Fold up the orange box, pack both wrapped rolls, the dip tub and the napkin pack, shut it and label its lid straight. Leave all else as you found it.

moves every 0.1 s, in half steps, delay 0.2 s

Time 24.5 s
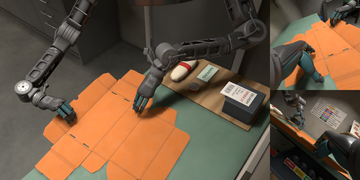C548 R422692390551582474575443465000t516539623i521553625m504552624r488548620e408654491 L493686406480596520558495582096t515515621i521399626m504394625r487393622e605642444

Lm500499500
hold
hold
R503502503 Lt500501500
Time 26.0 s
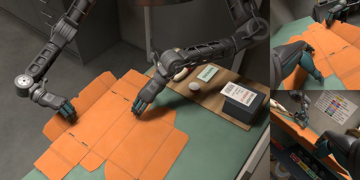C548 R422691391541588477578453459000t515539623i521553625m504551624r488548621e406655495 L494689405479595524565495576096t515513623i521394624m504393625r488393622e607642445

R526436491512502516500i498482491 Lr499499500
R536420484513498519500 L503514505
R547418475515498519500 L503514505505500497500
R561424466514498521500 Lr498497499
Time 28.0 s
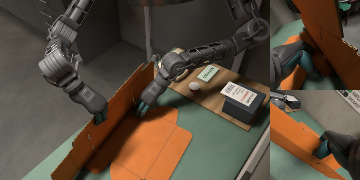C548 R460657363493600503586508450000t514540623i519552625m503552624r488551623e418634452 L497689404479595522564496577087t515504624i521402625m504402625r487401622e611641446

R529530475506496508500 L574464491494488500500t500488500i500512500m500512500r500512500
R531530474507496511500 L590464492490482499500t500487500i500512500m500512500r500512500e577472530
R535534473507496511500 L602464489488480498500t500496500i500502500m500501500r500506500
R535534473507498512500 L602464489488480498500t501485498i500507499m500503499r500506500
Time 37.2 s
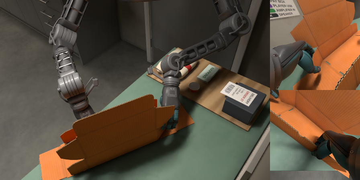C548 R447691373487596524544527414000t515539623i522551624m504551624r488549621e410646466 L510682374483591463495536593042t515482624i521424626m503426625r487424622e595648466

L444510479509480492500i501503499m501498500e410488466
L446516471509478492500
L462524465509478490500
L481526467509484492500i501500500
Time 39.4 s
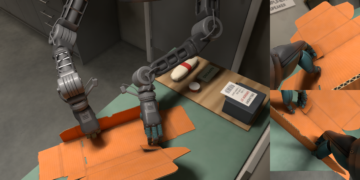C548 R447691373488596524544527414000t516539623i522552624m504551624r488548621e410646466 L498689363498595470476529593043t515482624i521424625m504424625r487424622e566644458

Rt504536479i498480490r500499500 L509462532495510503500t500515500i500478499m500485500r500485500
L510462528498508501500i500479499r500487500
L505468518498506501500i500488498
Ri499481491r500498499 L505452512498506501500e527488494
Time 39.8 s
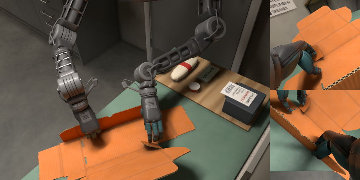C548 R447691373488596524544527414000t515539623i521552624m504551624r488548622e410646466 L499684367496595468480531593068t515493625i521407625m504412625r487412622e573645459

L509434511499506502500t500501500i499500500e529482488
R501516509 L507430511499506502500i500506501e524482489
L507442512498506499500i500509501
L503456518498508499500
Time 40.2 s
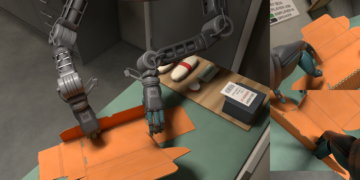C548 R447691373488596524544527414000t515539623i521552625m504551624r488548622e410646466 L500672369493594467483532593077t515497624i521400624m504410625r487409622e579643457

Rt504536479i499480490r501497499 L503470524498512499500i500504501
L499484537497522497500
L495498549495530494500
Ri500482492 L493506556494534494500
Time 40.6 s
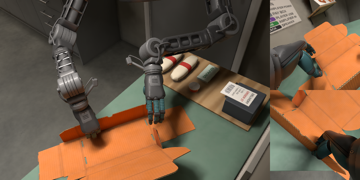C548 R447691373488596524544527414000t515539623i520552625m504551624r488548622e410646466 L500663373491593465491534594073t515497624i521409625m504410625r487409622e585642458

L493506556494534494500e552500514
L494506559494536494500
Ri498479489r500498499 L494508559496536493500
L496512555496532493500
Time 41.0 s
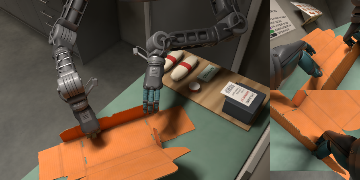C548 R447691373488596524544527414000t516539623i522553625m504551624r488548622e410646466 L498664384487592463517539591073t515497624i521409626m504410625r487409622e596643461

L497514545497526495500
Ri499481491 L499522531499520498500
L499532518498512499500
L501546509
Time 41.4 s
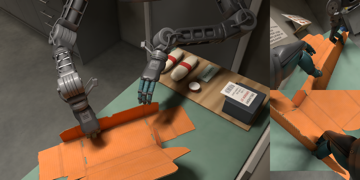C548 R447691373488596524544527414000t515539623i520552625m504551624r488548622e410646466 L497666395483592464538540583073t515497624i521409626m504410625r487409622e603643464

L504554501500502500500e501512511
Ri499480490 L506544495
L508524488500502500500
L511510478500504500500
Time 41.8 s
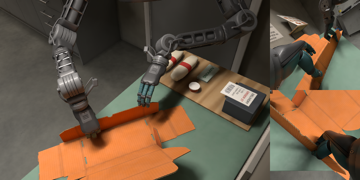C548 R447691373488596524544527414000t515539623i521553625m504551624r488548622e410646466 L497676396482591464542541581073t515497624i521409626m504410625r487409622e603645467

Ri500482492 L514504467500508500500
L507502456500514500500
Ri500481491 L496502451502516501500
Ri497478489 L481500452500518500500
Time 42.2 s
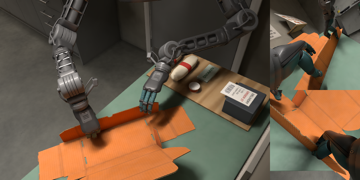C548 R447691373488596524544527414000t515539623i521553625m504551624r488548622e410646466 L499678389480591464545541579073t515497624i521409626m504410625r487409622e604642465

L469500457500518500500
Ri499480490r501497499 L456500468499518502500t500497500
L445500483499518502500t501495500e459472469
L441500501500518500500t502495501
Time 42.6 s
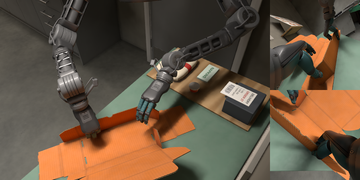C548 R447691373487596524544527414000t515539623i521553625m504551624r488548622e410646466 L494678379476592468556540573076t514501624i521409626m504410625r487409622e598636458

L443500514500516500500t503495501
L453500523499512502500
L462500528501510502500t504496501
L479502521
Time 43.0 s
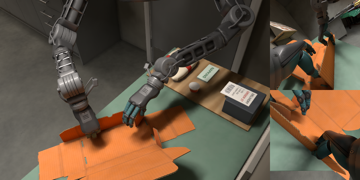C548 R447691373487596524544527414000t515539623i521552625m504551624r488548622e410646467 L482678379472591471565541564073t513497624i521409626m504410625r487409622e591632453

Lt504498500
L501502504t505499500
Lt505500500
Lt505501500
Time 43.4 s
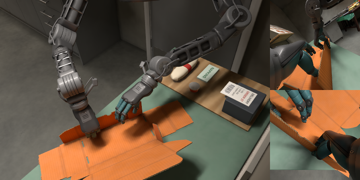C548 R446691374487596524544527414000t515538623i521551624m504551624r488549622e409646467 L478677382470591473567541562071t514495624i521409626m504410625r487409622e590632453

Lt505501500
Lt505501500
Lt505502500
hold
Lt505502500
hold
Lt505502500
L503502503t502494500i500505500m500506500r500505500
L513496491501494498500t500488500i500511500m500512500r500511500
L522488482501492498500t500488500i500511500m500512500r500511500
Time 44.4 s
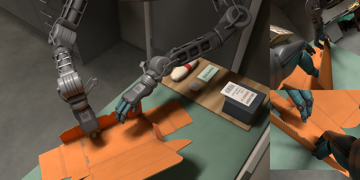C548 R446691374487596524544527414000t515538623i521551624m504551624r488549622e409646467 L478677382470591473567541562070t516496624i521410626m504411625r487410622e590632453

L522484482500492500500t499489500i500511500m500511500r500511500
L518480489500494500500t500496500i500502500m500501500r500506500
Ri499483491m500496498 L514468494500496500500t501485498i500508499m500504499r500504500
L518454497500496500500t502472493i500515497m500508498
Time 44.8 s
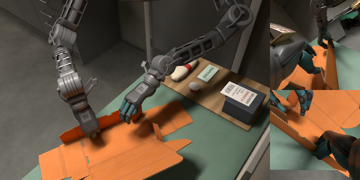C548 R446691374487596524544527414000t515538623i521551624m504551624r488549622e410646467 L482674379471591471564541565044t515482624i521423626m504424625r487423622e591631453

L524458503t502471492i499517496m500510498
R503512505i500484493 L527470508498498501500t499510502i500496501m500499501
R503498503 L531484514e537494509
R503480503 L540494521497500503500e545498516
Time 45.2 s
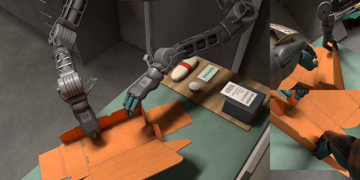C548 R446691374487596524544528415000t514538623i519551624m503551624r488549622e410646467 L486665379472591470562542566010t516459619i520436623m504431624r487425622e596628453

R504466499t506537478i502485493 L563500532494502505500
R501462496 L584506547494504506500t500503500
R501478498 L594510554493504508500
R500492500 L596508555491504508500
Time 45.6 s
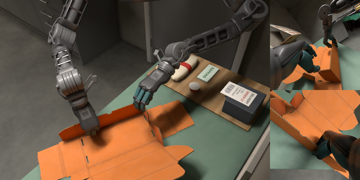C548 R447685374487596525544528415000t514540623i517553625m503552625r488550623e409644465 L499665385468589467561546564039t515480624i521426626m504426625r487425622e611629460

L596508557491506508500
L594508554493506508500
L585508549494504506500
L573508541494502506500
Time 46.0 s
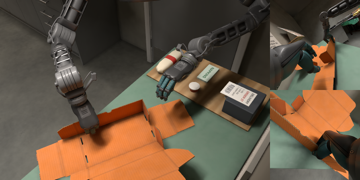C548 R447684374487596525544528415000t514540623i517553625m503552625r488550623e409644465 L520666397461584463560554559040t515480624i521426626m504426625r487425622e630629478

L553516531496502505500
L538524520497502503500
Rt505536479i503483493r501495497 L526530512497502503500
L518540510497502503500
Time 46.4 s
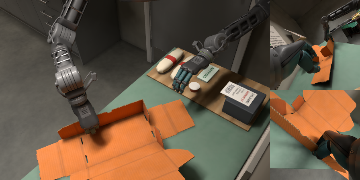C548 R447684374487596525544528415000t514540622i517553625m503552625r488550623e409644465 L532669404458581460559558556040t515480624i521426626m504426625r487425622e639628491

L512556508497500503500
L509564505497500503500
L505544504
L502516501
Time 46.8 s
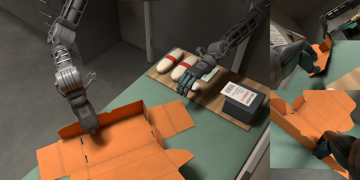C548 R447684374487596525544528415000t514541623i517553625m503552625r488550622e409644465 L535680406455579458558561554040t515480624i521426626m504426625r487425622e638635496

Rt504535479i503482492r500496498
hold
hold
Ri501481491r501495498
L498498499
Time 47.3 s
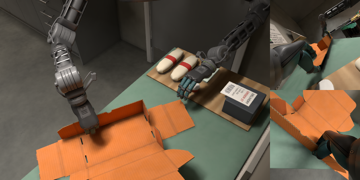C548 R447684374487596525544528415000t514540622i519554625m503552625r488550622e409644465 L535682406455579458558561554040t515480624i521426626m504426625r487425622e637637497

R501502502i500480490 L499496498
Ri498479489
hold
R500502500
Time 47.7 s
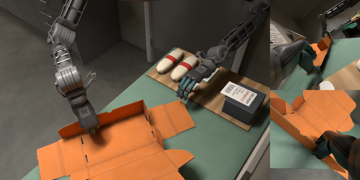C548 R447684374487596525544528414000t516540623i521553625m503552625r488549622e409644465 L535682405455579458558561554040t515480624i521426626m504426625r487425622e637637497

hold
L503510490500502500500
L506528473500506500500
L506534466500508500500
L499524475500506500500
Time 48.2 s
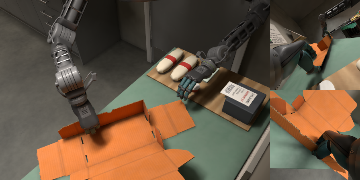C548 R447684374487596525544528415000t516540623i520553625m503552625r488549622e409644465 L536683404455579459558561553040t515480624i521426626m504426625r487425622e636636494

L488512484500504500500
L475506486
L471500487
L476496490
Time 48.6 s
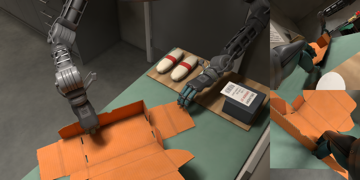C548 R447684374487596525544528415000t516540623i520553625m503552625r488549622e409644465 L534688399453579461561562550040t515480624i521426626m504426625r487425622e633636488

R499508502 L481482492
R499520502 L481462492
R499528502 L479444485
R499530502 L474430475
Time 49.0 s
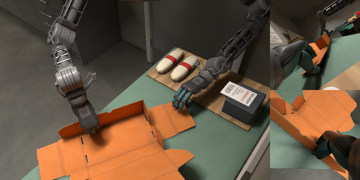C548 R447685374487596525544528415000t516540623i520553625m503552625r488549622e409644465 L529685397453579461561561551040t515481624i521426626m504426625r487425622e631635484

R499532502 L462422467
R499534502 L452426464t501498500
R499526504 L445436462
R498524506t504531484i499481491m501493496r500496498 L436446462
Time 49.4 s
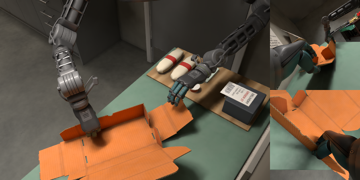C548 R447691374487596524544527414000t516540623i520553625m503551624r488548622e410646466 L522670391453579461561561550041t515482624i521426626m504426625r487425622e629627475

L429454466
L423464470499500502500e444488445
L421476472t500498500e438494450
L423486472t500497500e436502457
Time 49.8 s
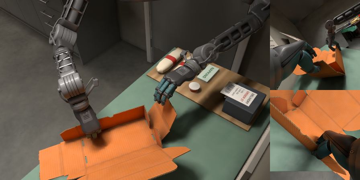C548 R447691373487596524544527414000t517538623i521551624m504549623r488546621e410646466 L508659383453579461561561550041t515481624i521426626m504426625r487425622e619622462

L437498481e442510470
L457504489
L467514490499498502500
L464524489496500505500
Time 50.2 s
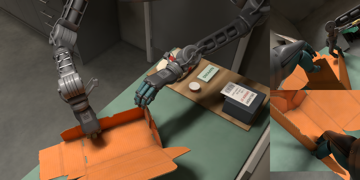C548 R447691373487596524544527414000t517538623i522551624m504549623r488546621e410646466 L493657377453579461561562550039t515480624i521426626m504426625r487425622e607623455

L485518500494500506500t500498500
L533494516491500508500
L572484531491500510500
L593492539490500512500
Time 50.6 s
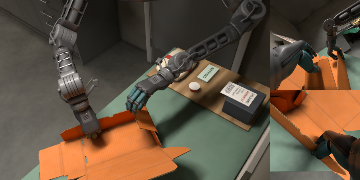C548 R447691373488596524544527414000t518538623i522551624m504549623r488546621e410646466 L488659376450576458558565548038t515479624i521426626m504426625r487425622e606630458

L595502544492500512500t500501500
L595512546493500510500
L589516544493500508500t500501500
L583518544494500506500t500501500
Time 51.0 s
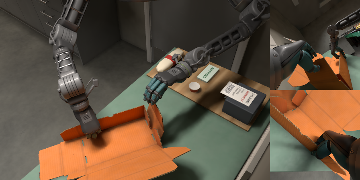C548 R447691373488596524544527414000t517538623i522551624m504549623r488546621e410646466 L507657384444569453552573544038t515479625i521426626m504426625r487425622e622637474

L562514536
L530508520
hold
hold
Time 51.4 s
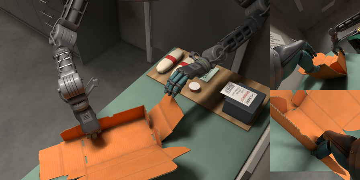C548 R447691373488596524544527414000t517538623i522551624m504549623r488546621e410646466 L523660391442565451549576541039t515480624i521426626m504426625r487425622e630638486

hold
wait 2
L503502505
L503504505
hold
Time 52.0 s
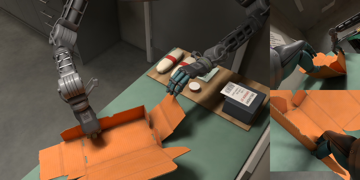C548 R447691373488596524544527414000t517538623i522551624m504549623r488546621e410646466 L523660391442565451549576542039t514480624i521426626m504426625r487425622e630638486

hold
hold
R499512510 L505478506t501488500i500513500m500512500r500513500
R499504510 L510456507
R500502508 L515448507t500489500i500507500m500511500r500511499
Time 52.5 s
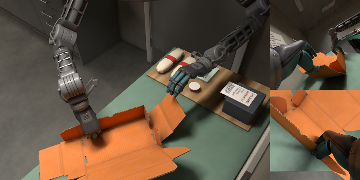C548 R447691373488596524544527414000t517538623i522551624m504549623r488546621e410646467 L523660391442565451549576542039t515480625i521426626m504426625r487425622e630637486

R495504509502498501500 L513452506t500496500i500504500
R473502519502488501500 L508470502t500498499i500504499m500501500
R448502532502478501500 Lt501493498i500507498m500502499r500501500
R433502542501472502500 Lt500499500i500501500m500501500
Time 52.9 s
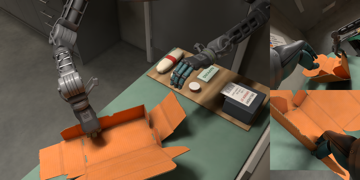C548 R446691375487596524545527415000t518538623i522552625m504550623r488546621e408646468 L526649392442565451550576542015t515468625i521438626m504439625r487438621e635630485

R433502542501472502500
R438502539502472501500 Lt499503501
R441502536502474501500 Li500499500
R456502528500480500500
